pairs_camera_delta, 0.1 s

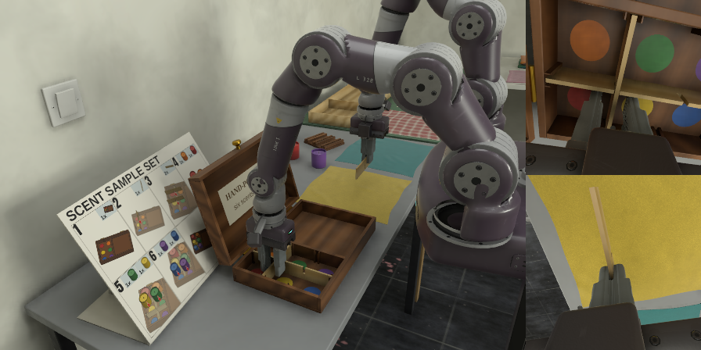R 297 -49 1232, 5 89 45, -86 -19 48, 3. L 22 205 970, 6 89 45, 85 19 -49, 26. Base. Camera 650, -6 -89 -45

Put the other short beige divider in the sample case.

R: position x=+0 y=+0 z=+0 grip=-3 | L: position x=+0 y=-1 z=+0 | base forward=+0 left=+0 turn_left=+0.0
